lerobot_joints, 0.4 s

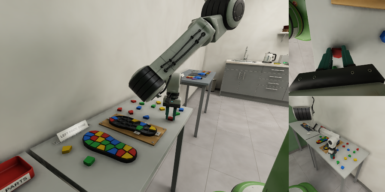R joints -54 55 129 127 -39 -86 -6, 494 -112 23, 0 0 -100, 99 14 0, 29. Torso joints 529. Base. Camera 361 640 414, 35 -88 -33, -92 -38 3
{"j1.pos": -54.2, "j2.pos": 54.5, "j3.pos": 129.4, "j4.pos": 127.3, "j5.pos": -39.1, "j6.pos": -86.4, "j7.pos": -5.5, "grip.pos": 31, "t1.pos": 529.4, "forward.pos": 0.0, "left.pos": 0.0, "turn_left.pos": 0.0}

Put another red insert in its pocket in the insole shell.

{"j1.pos": -54.2, "j2.pos": 54.8, "j3.pos": 128.7, "j4.pos": 128.2, "j5.pos": -39.7, "j6.pos": -87.3, "j7.pos": -5.8, "grip.pos": 1, "t1.pos": 529.5, "forward.pos": 0.1, "left.pos": 0.0, "turn_left.pos": 0.0}
